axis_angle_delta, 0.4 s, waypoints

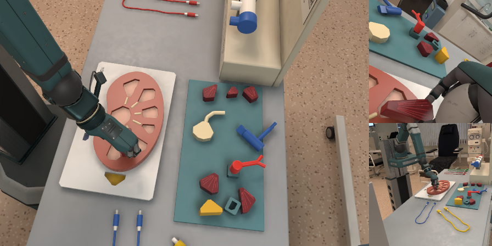R 558 -45 929, 1 1 -100, 99 -14 1, 19, tips 15 22 124, 16 66 125, 6 45 63. Camera 779 -253 1664, -15 42 -90, 90 44 5

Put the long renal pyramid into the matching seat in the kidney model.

position: -3.6 -1.5 0.0; rotation: -0.62 0.75 -0.22 0.5; gripper: 0.4; thumb: 0.1 0.9 -0.2; index: 0.1 -0.8 -0.2; middle: 0.0 0.0 0.0
